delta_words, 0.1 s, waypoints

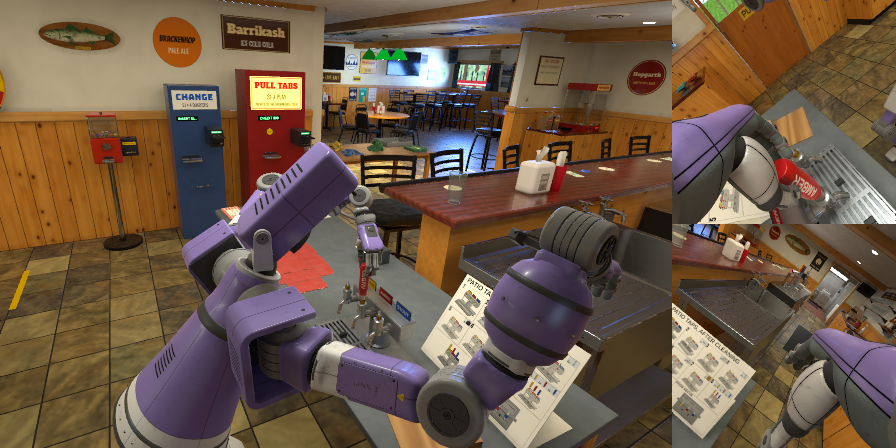R 428 359 566, 15 97 17, 79 -22 58, 96, tips 15 -12 123, 21 106 124, 4 106 125, -12 107 122. L 116 574 1055, -2 100 2, -36 -2 93, 32, tips 15 -23 124, 24 -70 125, 7 -70 125, -10 -40 66. Base. Camera 881, 2 38 93, 100 -4 0

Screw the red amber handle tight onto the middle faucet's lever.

R right 0 tipaway 0 L right 2 up 2 ccw 46 tipright 1 close 1t500499500m500500500r500500500 B500501500
